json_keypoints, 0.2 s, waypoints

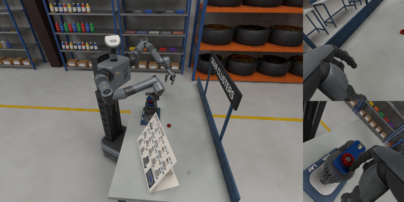R 538 -106 1073, 3 -4 -100, -60 80 -5, 32, tips 17 13 124, 26 78 125, 6 44 75, -13 41 66. L 478 309 1053, -7 -26 -96, -99 15 3, 40, tips 17 -8 123, 27 -85 125, 6 -44 75, -13 -40 67. Base. Camera 1066 -1069 1881, -41 70 -58, 87 50 0
{"right": {"points": [534.3, -101.8, 1193.2, 553.7, -126.8, 1074.6, 522.6, -85.5, 1072.1], "thumb": [16.9, 12.6, 123.5], "index": [26.4, 78.0, 125.0], "middle": [5.6, 43.7, 74.7], "ring": [-13.1, 40.7, 66.4]}, "left": {"points": [486.1, 340.7, 1168.5, 448.0, 313.9, 1053.9, 507.3, 304.9, 1052.0], "thumb": [16.5, -7.7, 123.5], "index": [27.0, -84.9, 125.1], "middle": [5.6, -43.7, 74.5], "ring": [-13.1, -40.1, 66.7]}, "base": [0.0, 0.0, 0.000]}

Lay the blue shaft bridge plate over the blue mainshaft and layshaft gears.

{"right": {"points": [505.6, -116.9, 1193.0, 524.9, -142.5, 1074.5, 493.2, -101.9, 1071.8], "thumb": [16.9, 12.7, 123.5], "index": [26.0, 77.8, 124.2], "middle": [5.6, 43.9, 74.3], "ring": [-13.3, 40.6, 66.6]}, "left": {"points": [482.5, 334.5, 1171.5, 444.9, 308.2, 1056.6, 504.2, 299.2, 1054.9], "thumb": [16.5, -7.9, 123.5], "index": [27.1, -84.7, 125.1], "middle": [5.6, -43.9, 74.2], "ring": [-13.1, -40.1, 66.8]}, "base": [0.0, 0.0, -0.004]}
